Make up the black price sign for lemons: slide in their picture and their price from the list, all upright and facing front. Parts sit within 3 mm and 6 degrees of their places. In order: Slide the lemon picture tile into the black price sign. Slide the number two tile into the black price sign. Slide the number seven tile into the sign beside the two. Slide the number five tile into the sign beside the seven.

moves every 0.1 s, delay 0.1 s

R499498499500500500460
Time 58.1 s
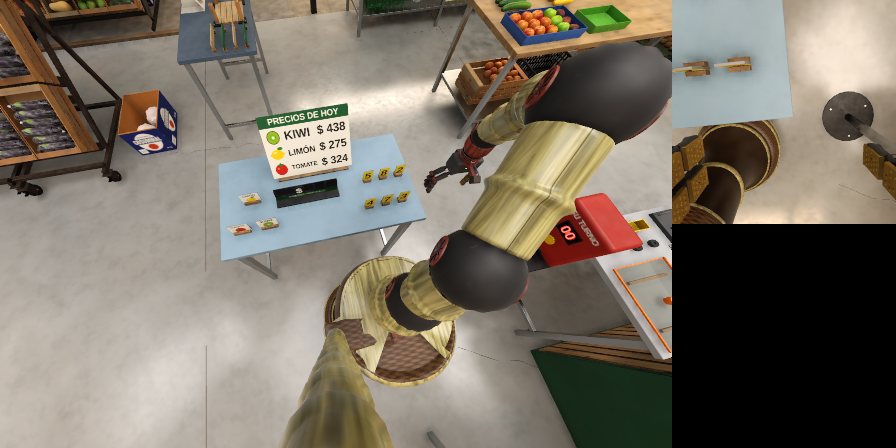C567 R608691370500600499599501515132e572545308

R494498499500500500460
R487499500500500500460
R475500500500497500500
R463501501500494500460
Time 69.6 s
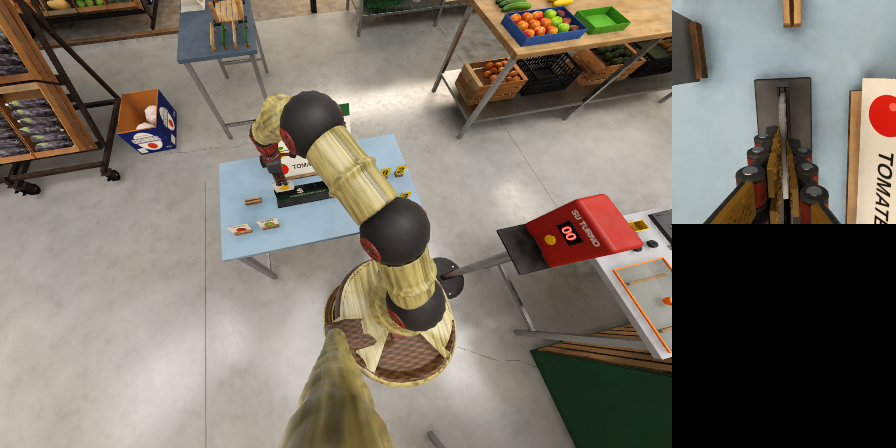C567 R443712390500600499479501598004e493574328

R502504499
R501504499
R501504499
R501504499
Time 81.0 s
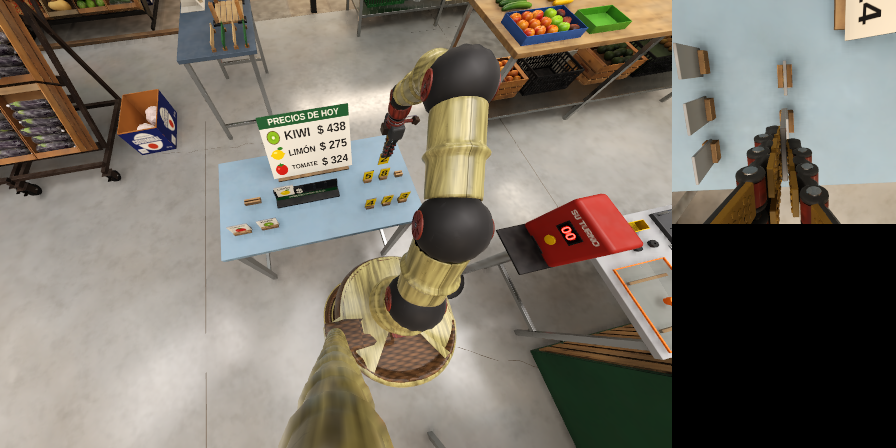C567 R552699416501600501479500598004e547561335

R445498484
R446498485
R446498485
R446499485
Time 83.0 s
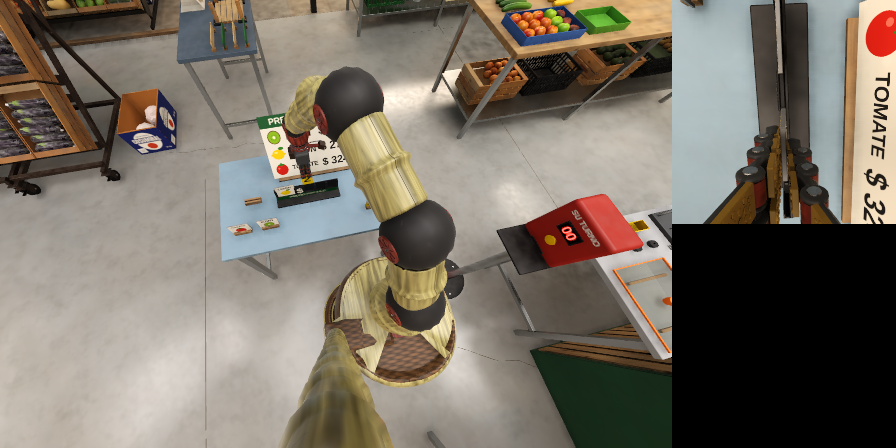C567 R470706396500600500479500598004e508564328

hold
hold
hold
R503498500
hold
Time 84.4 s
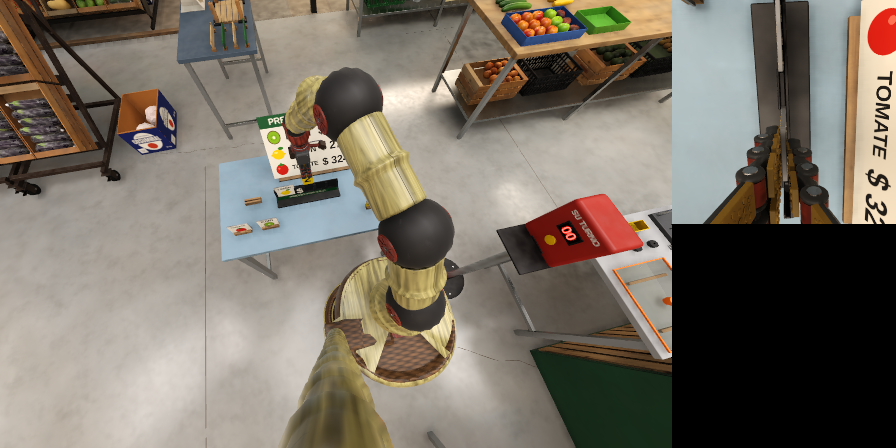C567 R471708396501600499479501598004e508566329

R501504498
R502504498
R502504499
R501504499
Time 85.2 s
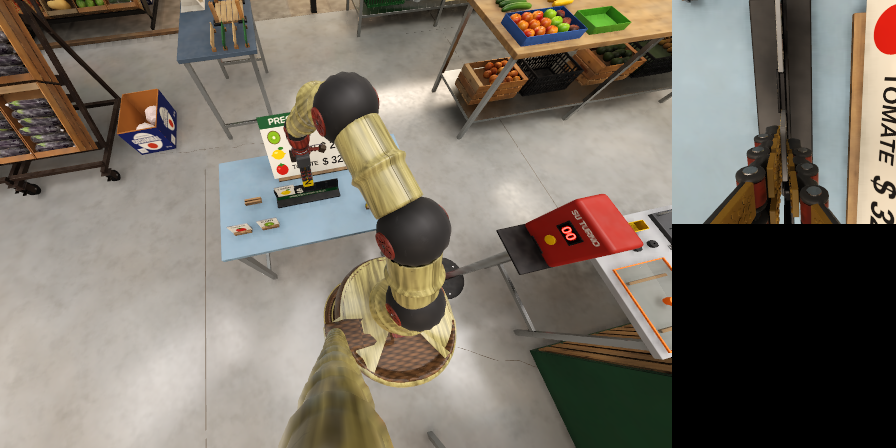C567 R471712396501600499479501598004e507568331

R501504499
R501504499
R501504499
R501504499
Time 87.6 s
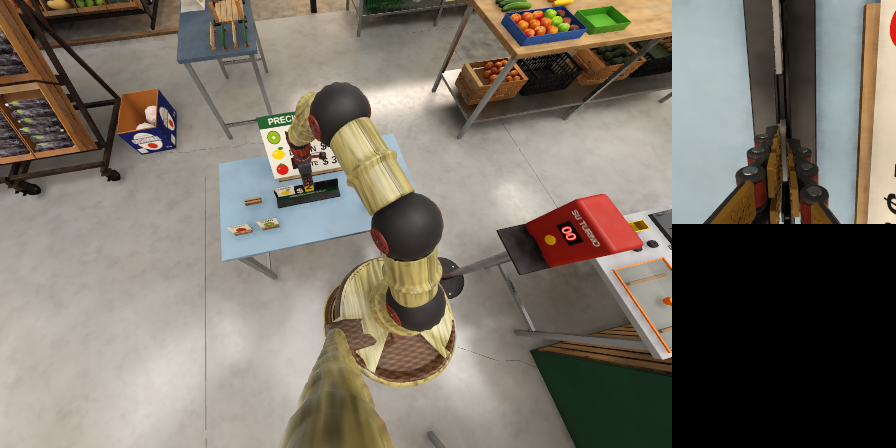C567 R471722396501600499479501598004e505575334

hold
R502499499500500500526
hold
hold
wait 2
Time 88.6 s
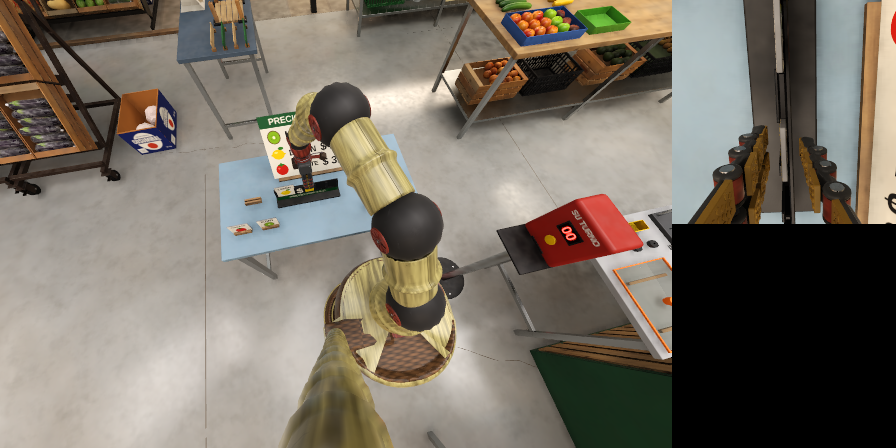C567 R471723396501600499479501598032e505575335

hold
R501494499
R501487499
R503479499
R508475497
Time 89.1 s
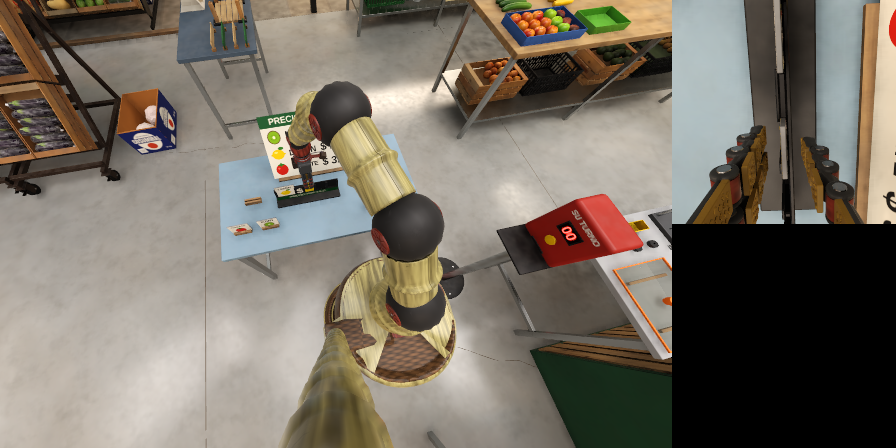C567 R471720396501600499479501598032e506572333

R518475497
R532481495
R544489494
R553495492500499500500
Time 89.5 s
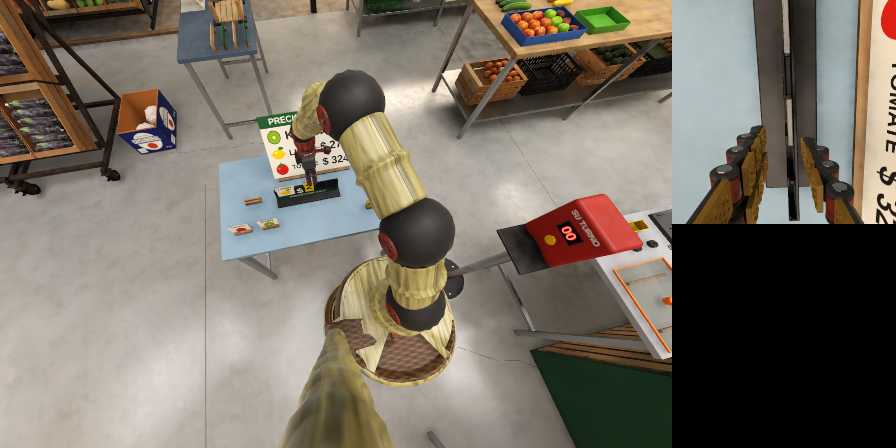C567 R480712395501600499479501598032e513565330

R556498492
R557498492
R557498492
R557499491
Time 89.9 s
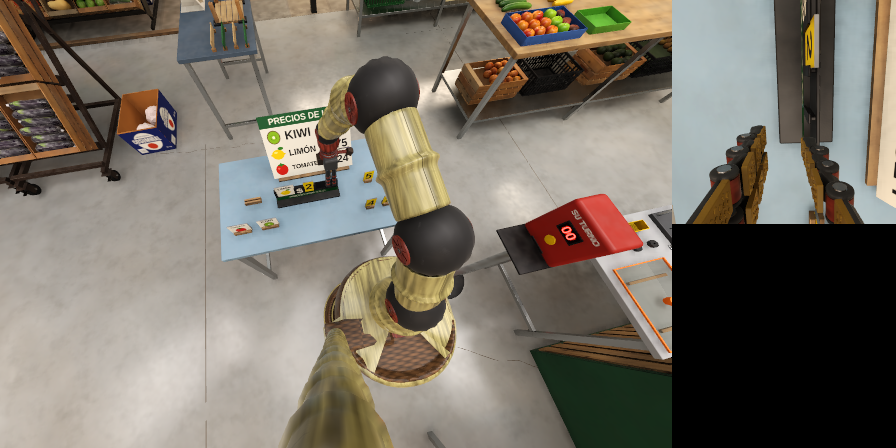C567 R502711392500600499478501598032e525560328

R557499492500499499500
R557498491
R558499491
R558498492501499500500
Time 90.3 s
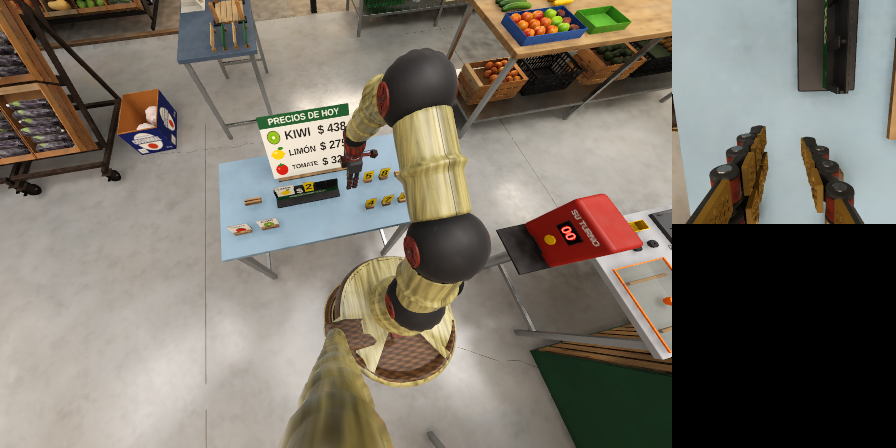C567 R527711388500600499477501597032e536557327

R558499492
R557500492
R555503491
R552507492
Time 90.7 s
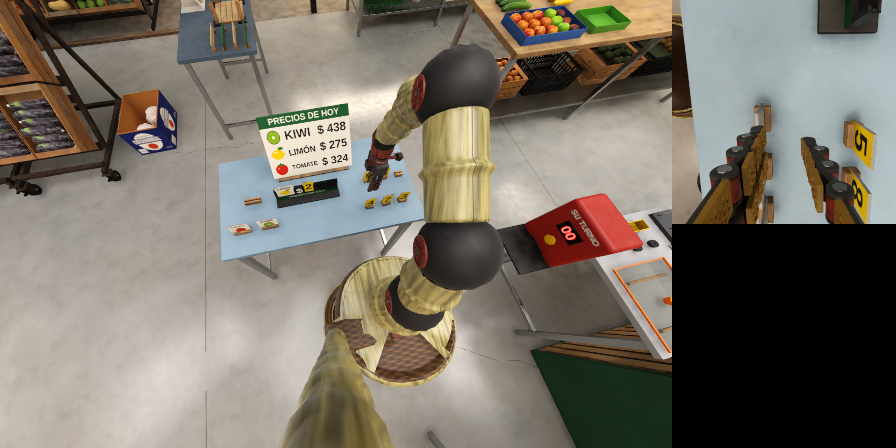C567 R547712385499600500476500597032e548556325

R545511494
R534516496
R522517497
R511515497
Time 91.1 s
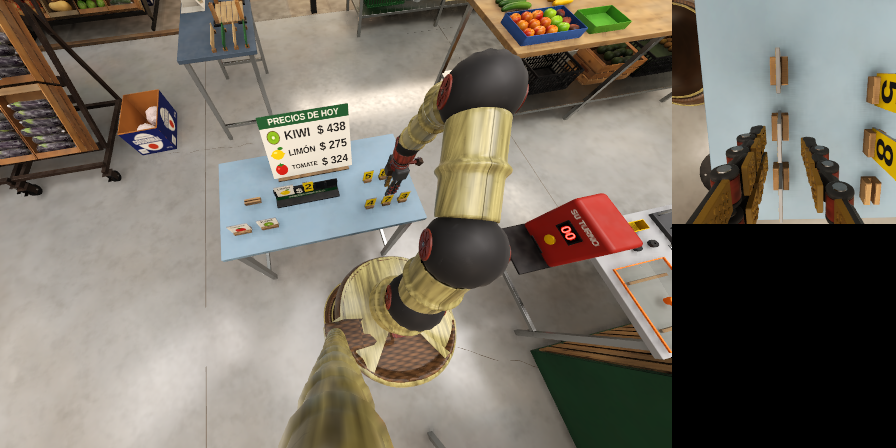C567 R564718383499600500476500597032e556560328

R504509498
hold
R499499499
hold
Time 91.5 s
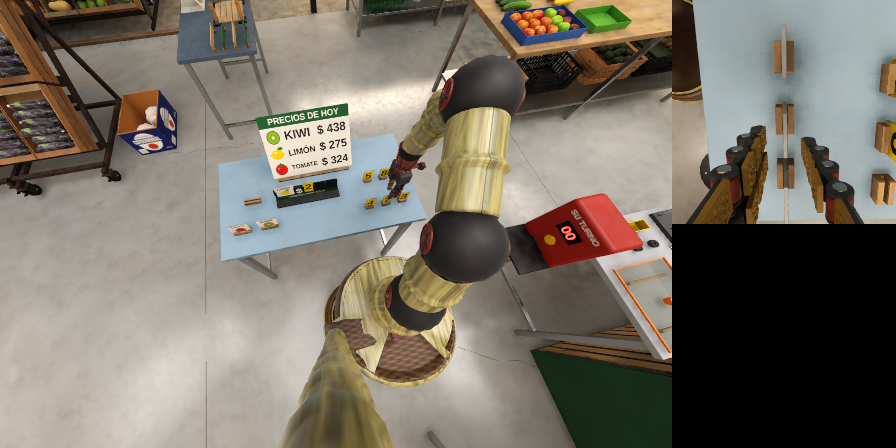C567 R565721382499600500476500597032e557561329

hold
hold
hold
R499498500
hold
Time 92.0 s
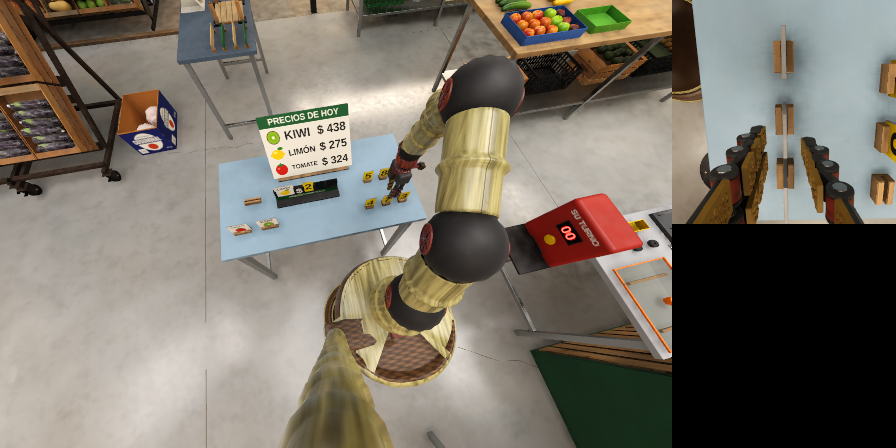C567 R565721382500600500476500597032e557561329

hold
hold
R500504499500501500500
R501510499
R501516499500502499500
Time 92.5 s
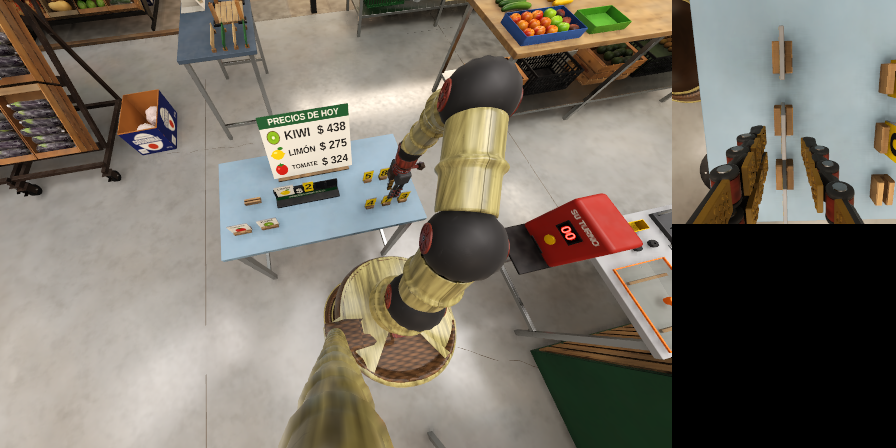C567 R565723383500600500477500597032e557563331

R500517499
R499514498500502500500
R500508498
R500503498
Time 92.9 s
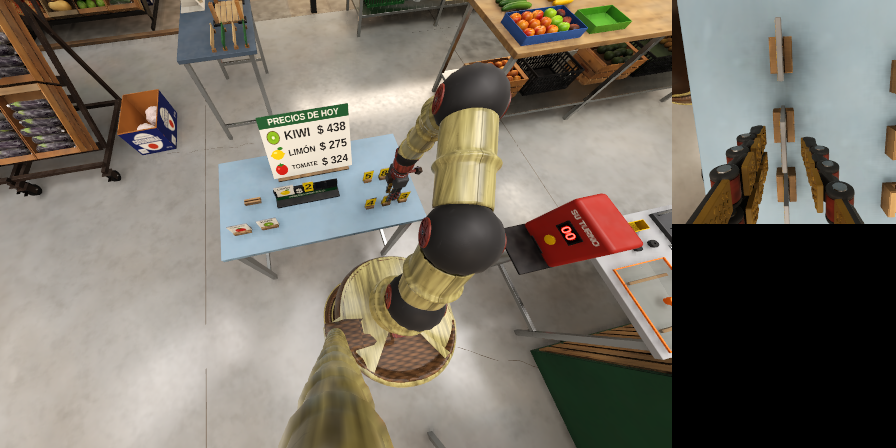C567 R565729382500600500480500598032e557567334

hold
hold
hold
R500501499500500500468
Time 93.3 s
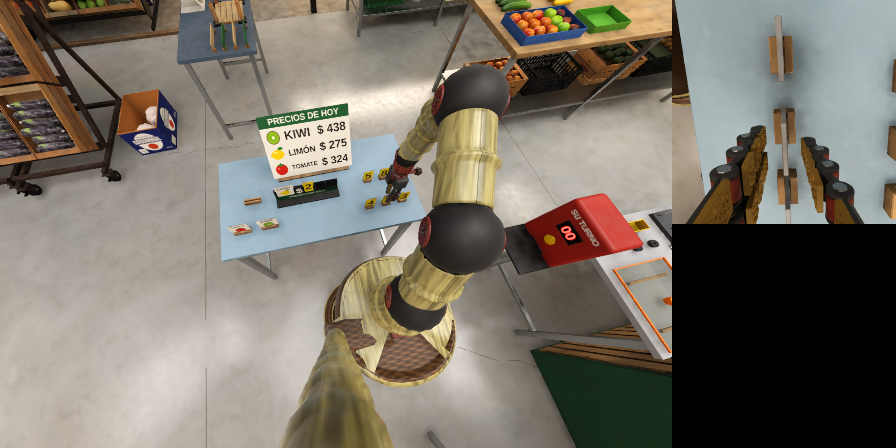C567 R565730382500600500480500598032e557567334

R500503499
R500502499
hold
hold
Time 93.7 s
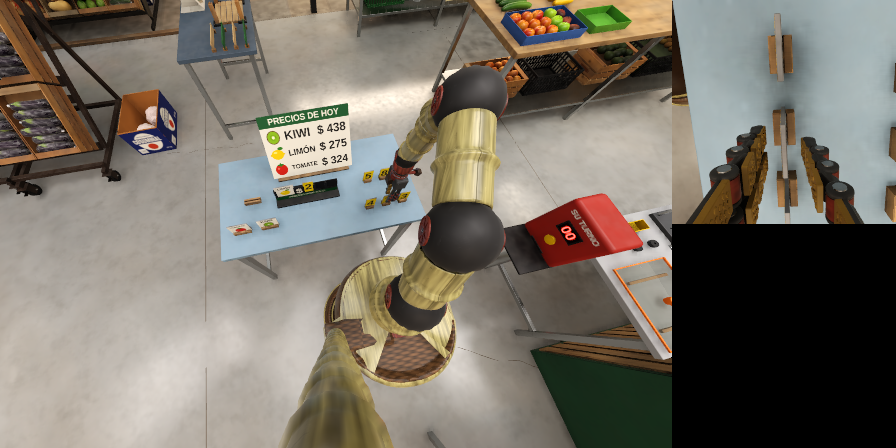C567 R565731382500600500480500598029e557568335

hold
hold
hold
hold
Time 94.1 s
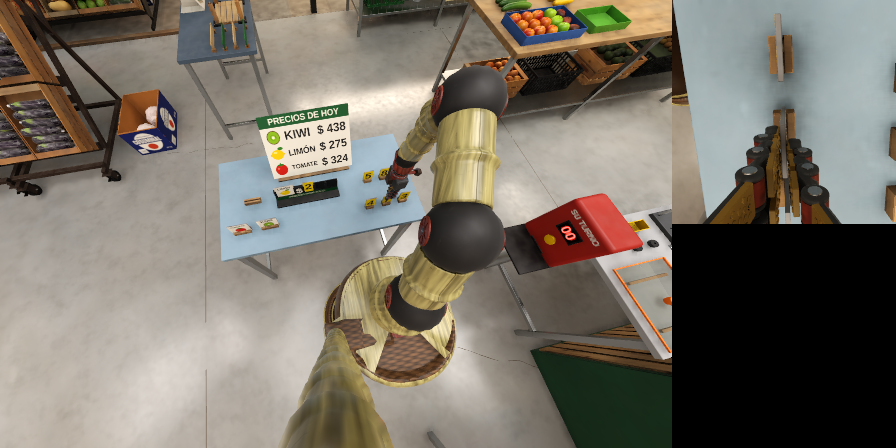C567 R565731382500600500480500598004e557568335

R500497499
R500491499
R500483499
R499471499
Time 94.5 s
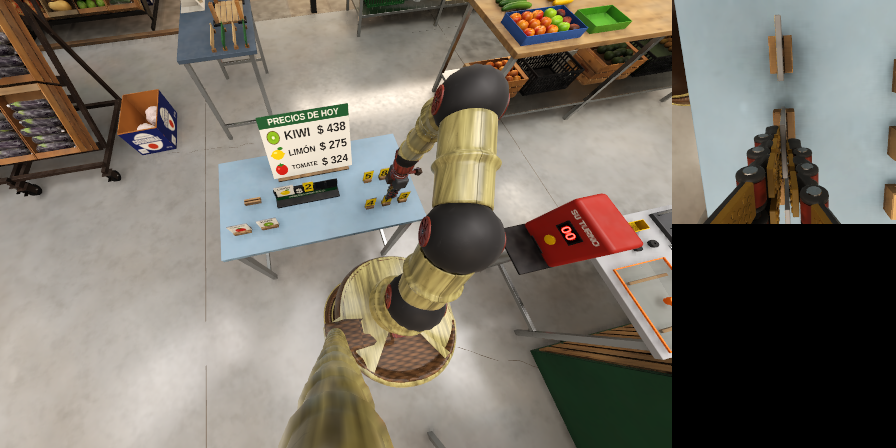C567 R565727382500600500480500598004e557566333

R498461499
R491455501
R483454503
R470460505
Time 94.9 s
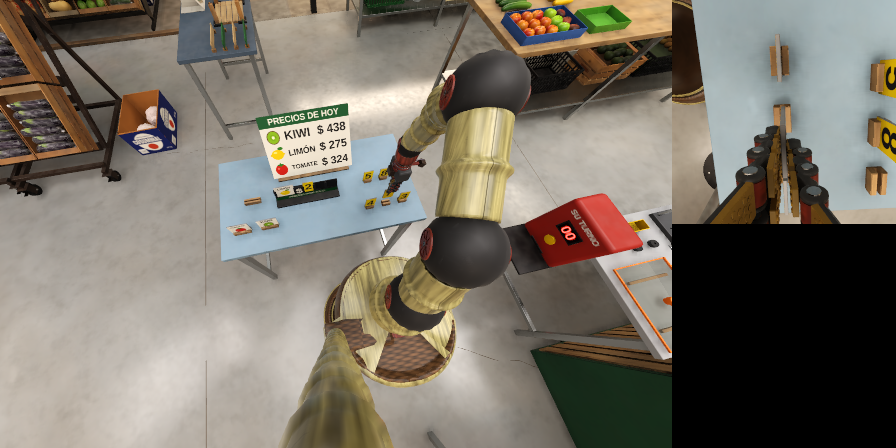C567 R562711383500600500480500598004e554555324

R460467508
R452477508
R448483510
R446490509
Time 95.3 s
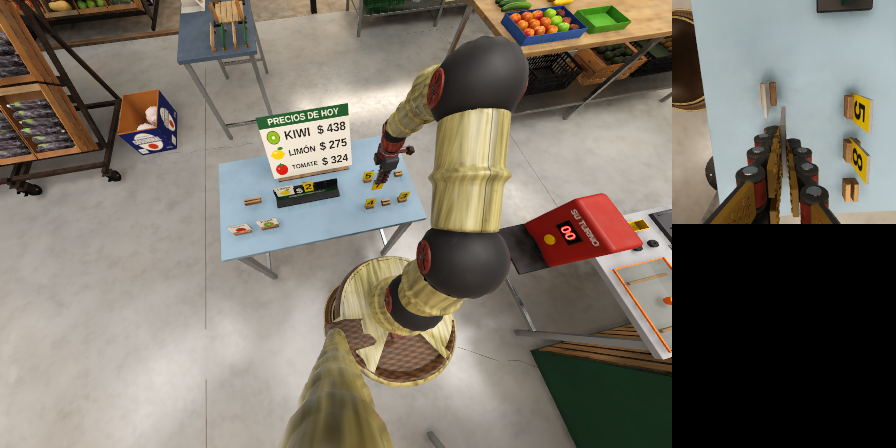C567 R544701387501600500480501598004e545551321

R446494510
R446497509
R447497510
R447499509
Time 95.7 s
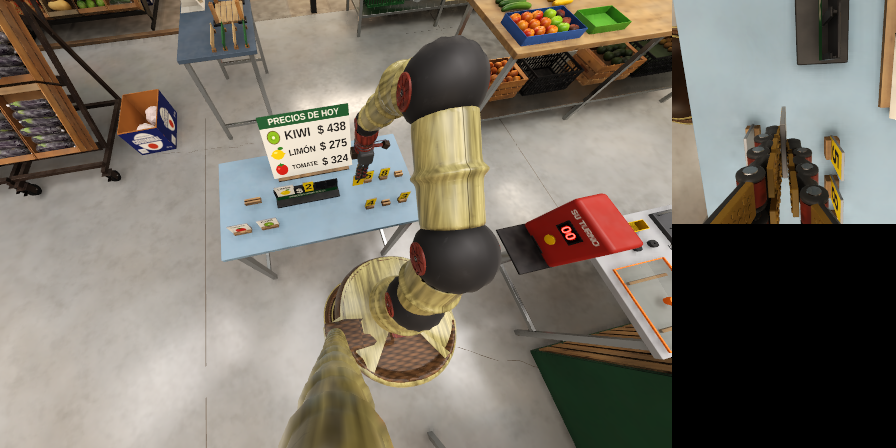C567 R520700392501600499480501598004e534552322

R446499510
R446499509
R447499510
R451501509
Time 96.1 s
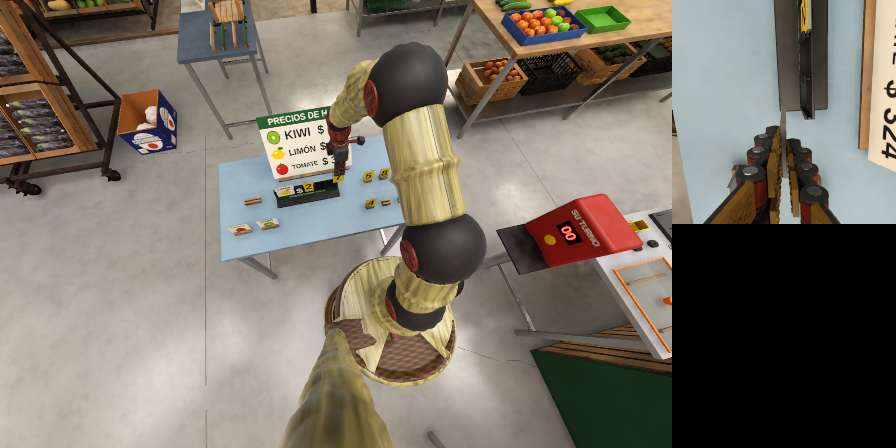C567 R501700396501600499480501598004e524556325

R457503508
R466507506
R476511504
R488512501
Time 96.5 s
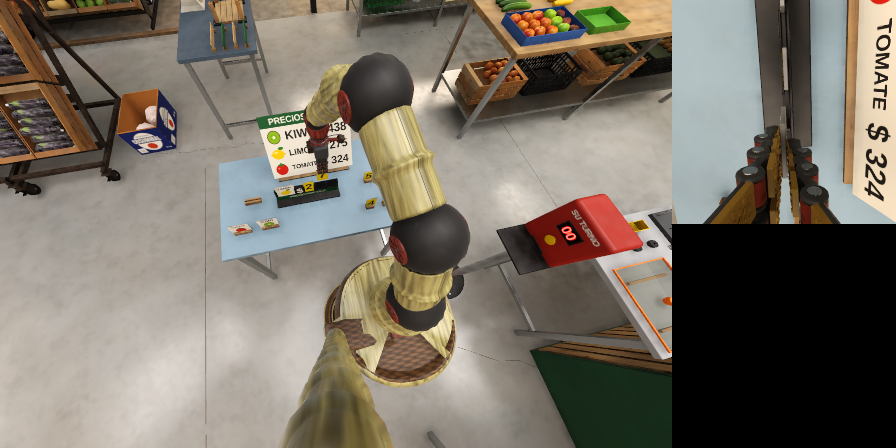C567 R486703399501600499480501598004e516561329

R497509500
R501505499
R502501498501500501500
hold
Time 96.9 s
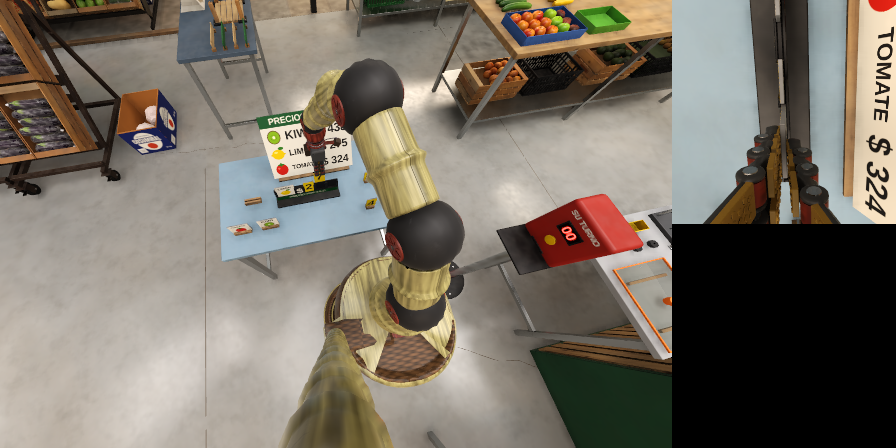C567 R485706399500600500479500598004e515563330

R501498499
hold
hold
hold
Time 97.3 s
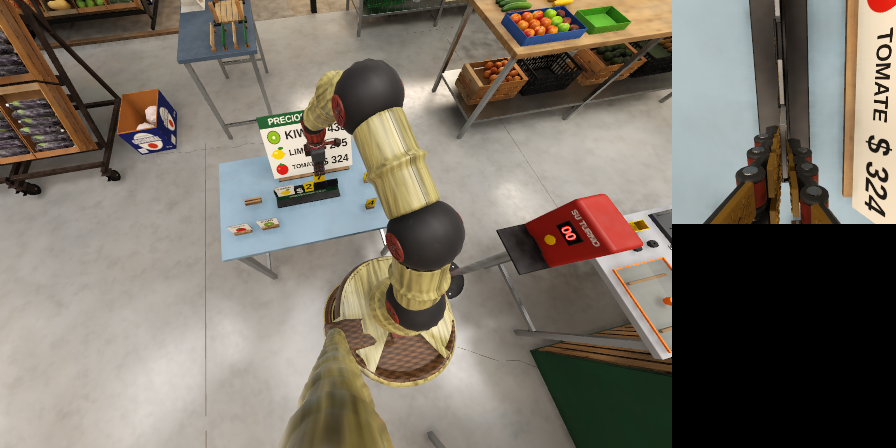C567 R485706399500600500480500598004e515563330

R502498499
hold
hold
hold
R502498499499499500500
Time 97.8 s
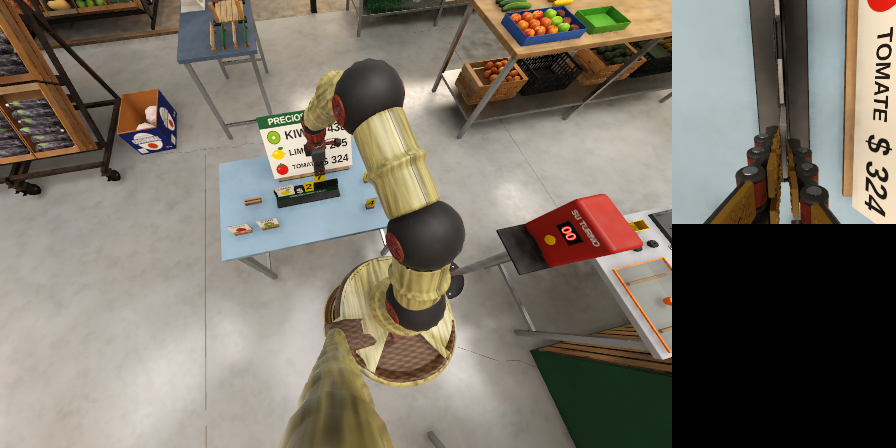C567 R485706399500600500479500598004e515563330

hold
R502500499498500500500
R501503499499500500500
R501504499
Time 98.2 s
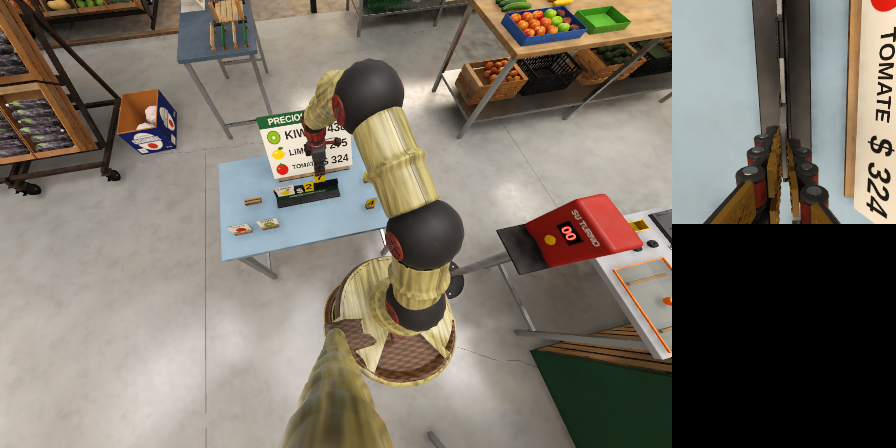C567 R485707399500600498479502598004e515564331

R501504499
R501504499
R502504499
R502504499
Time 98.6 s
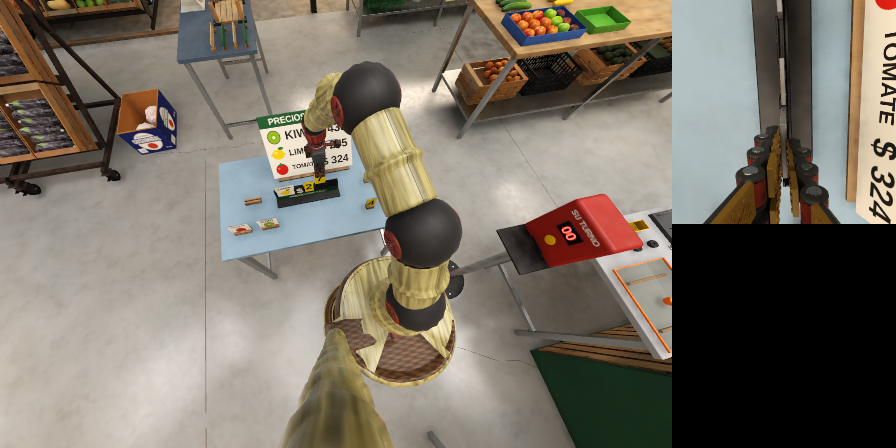C567 R485709399500600499479501598004e515565332

R502504499
R501504499
R501504499
R501505499
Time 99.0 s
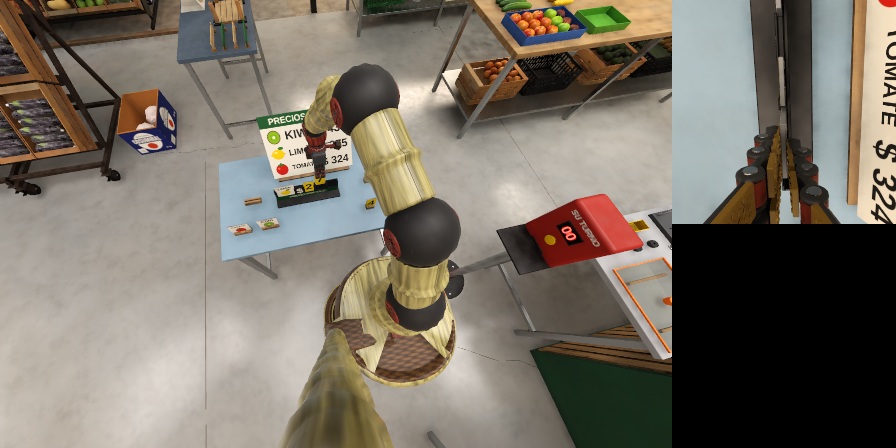C567 R485712399500600498479502598004e514566333

R501505498
R501504498
R501503499
R502504499
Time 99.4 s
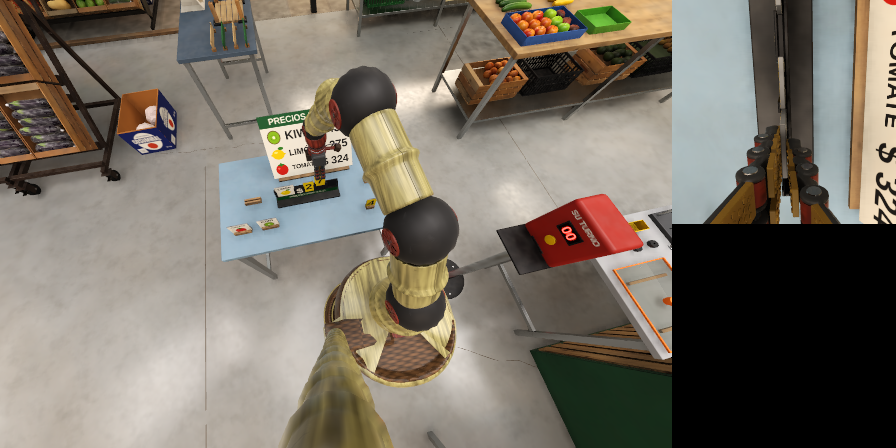C567 R485715399500600498479502598004e514568333

R502505499
R501504498
R501504498
R501504498
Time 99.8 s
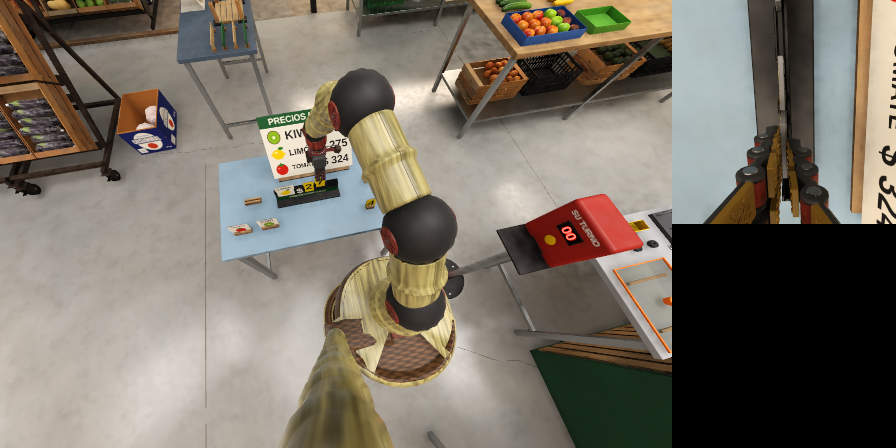C567 R485717399500600499479501598004e513569334

R502505499
R502505499
R502505499
R501504498
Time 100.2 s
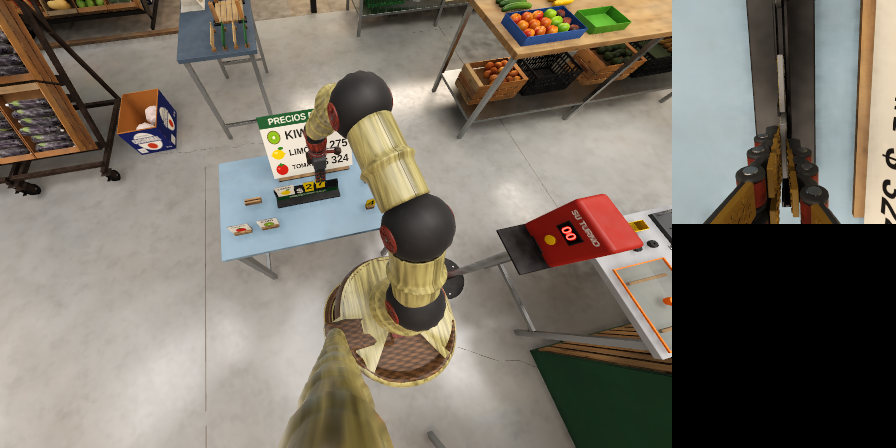C567 R485720399500600498479501598004e513571335

R501504498
R501504498
R501504498
R501504498
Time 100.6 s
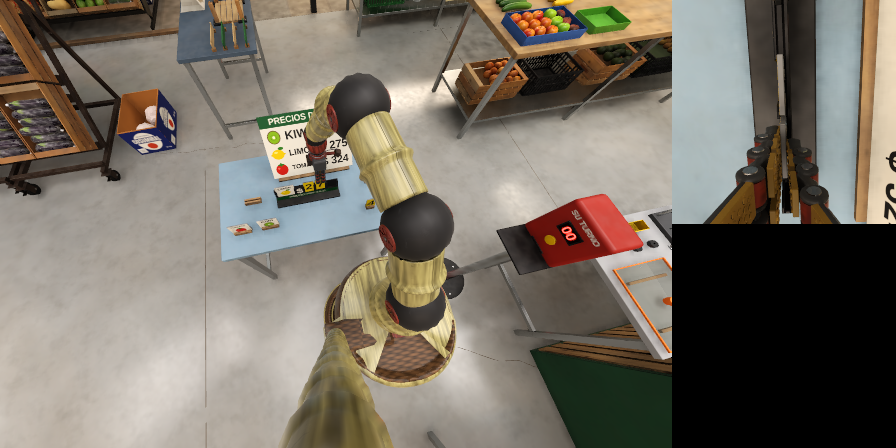C567 R485722399500600499479501598004e513572336

R502503498
R501498499
hold
hold
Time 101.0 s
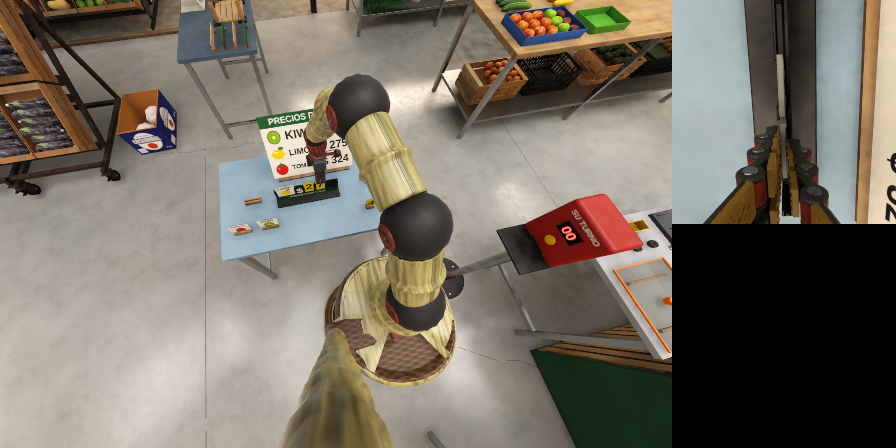C567 R485722399500600499479502598004e512573336

hold
hold
hold
R502498499500500500526
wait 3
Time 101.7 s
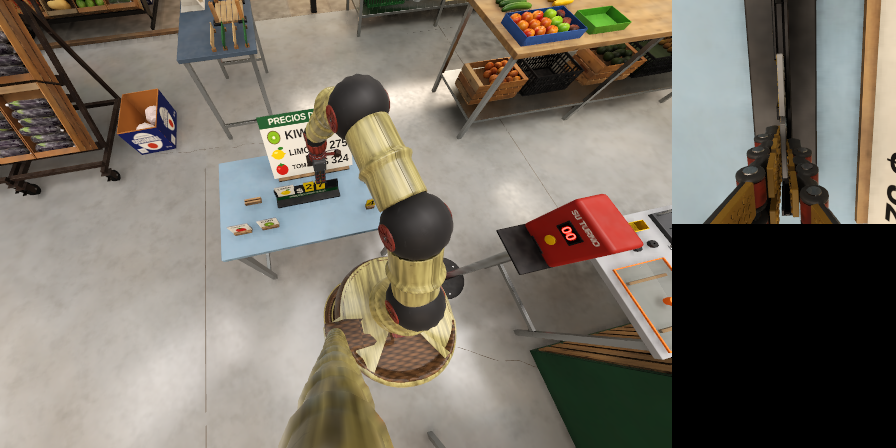C567 R485722399500600499479501598006e513573336

R501498499
hold
hold
hold
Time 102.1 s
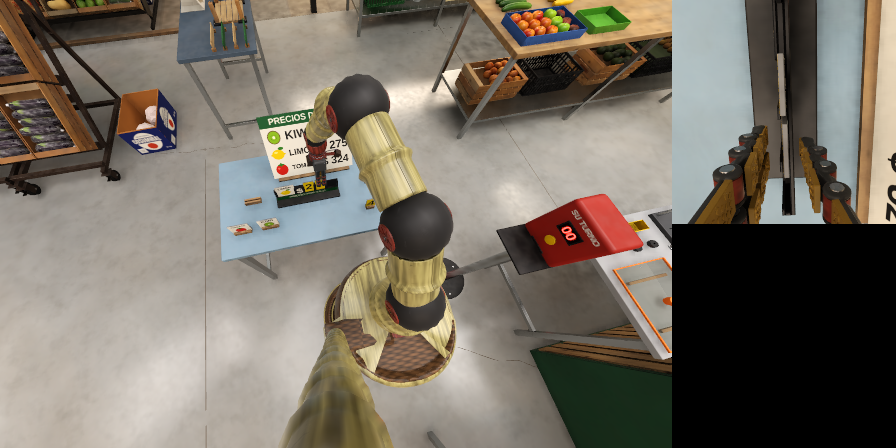C567 R485722399500600498479502598032e512573336

hold
R501493499
R501485499
R505478500
R511476501
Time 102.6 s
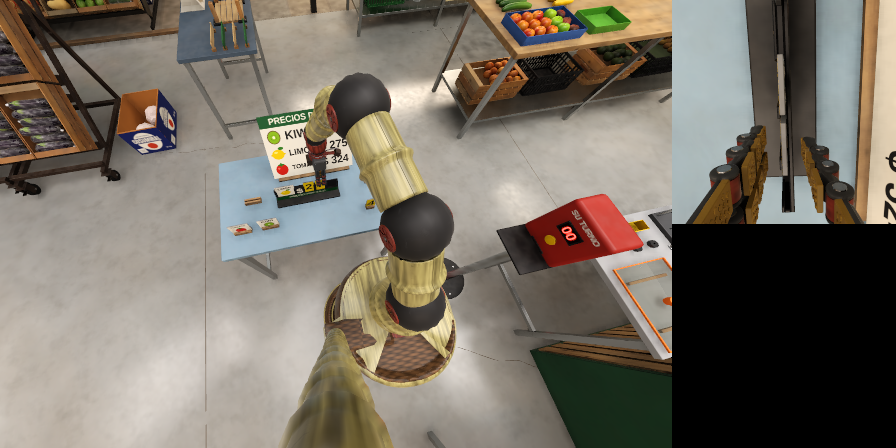C567 R485719399500600499479501598032e514570334

R522480505
R534487509
R545493513500499500500
R552497515
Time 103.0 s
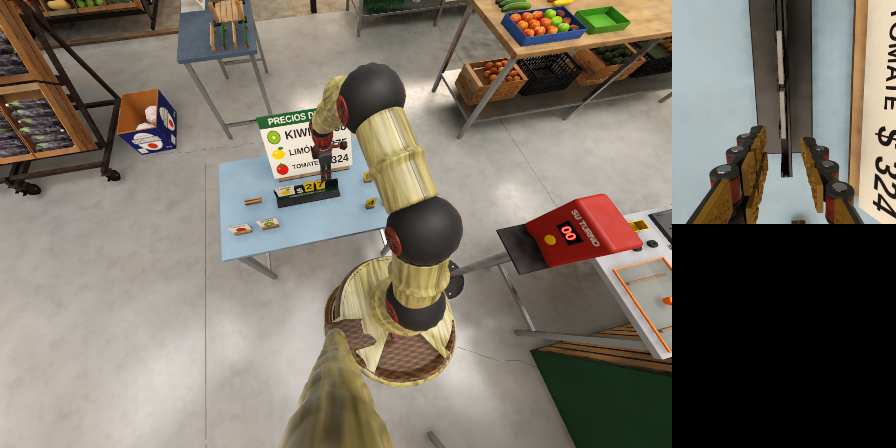C567 R495712402500600499479501598032e521566335

R555498515
R555498515501500499500
R555498515
R555499515501499499500
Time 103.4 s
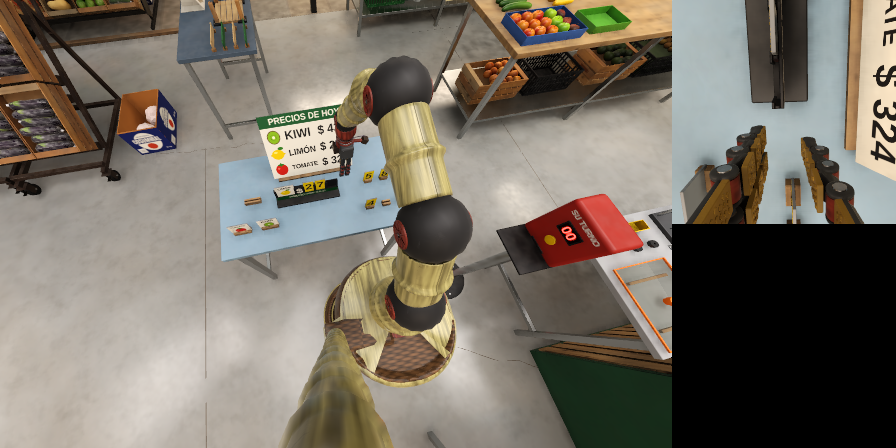C567 R519712409500600499478501597032e532566338

R553503514
R550506514
R541511511
R531514509
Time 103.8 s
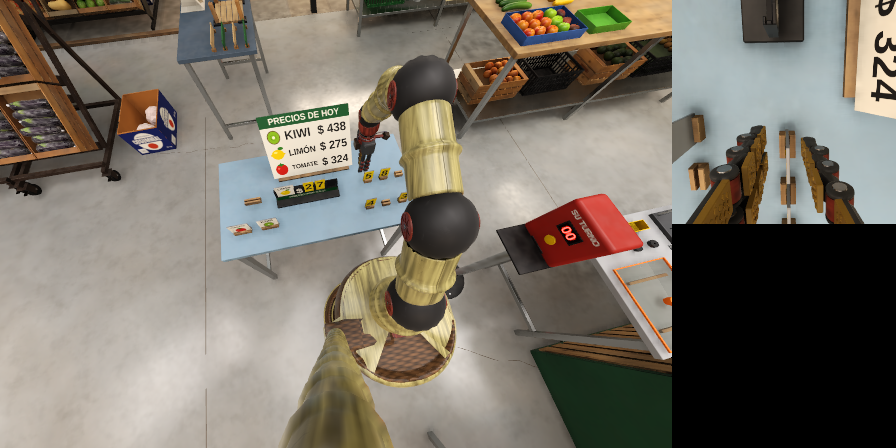C567 R539715415500600499477501597032e542570342

R518515504
R508512501
R502507499
R500502499501500500500
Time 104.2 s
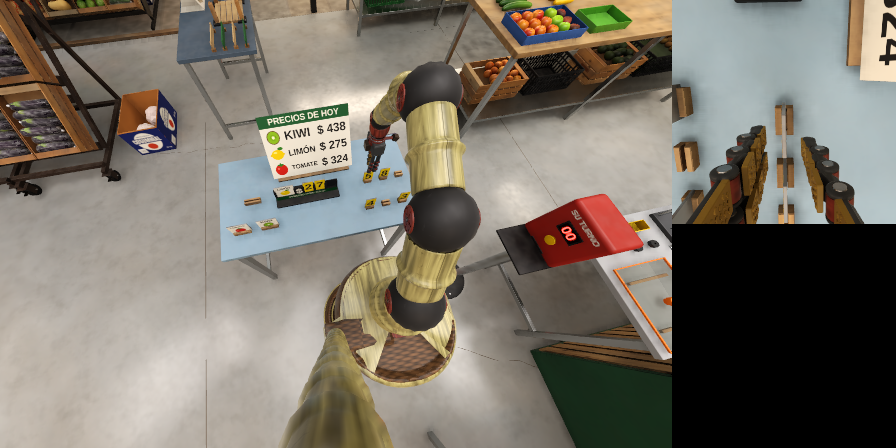C567 R543721416500600499477501597032e544574344

hold
hold
hold
R500498499
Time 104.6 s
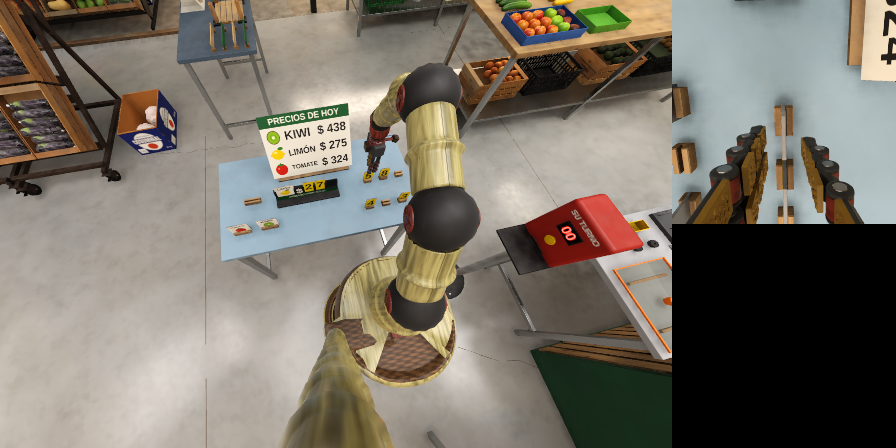C567 R543721416500600500477500597032e544574345

hold
R499498498
hold
R500498498
hold
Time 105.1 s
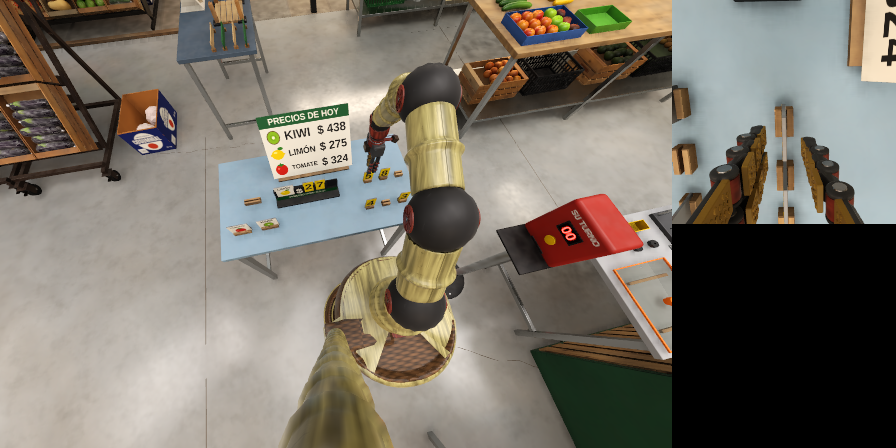C567 R543721416500600500477500597032e544574344

hold
R501504499500501500500
R502510499
R502516499500502500500
R501518499
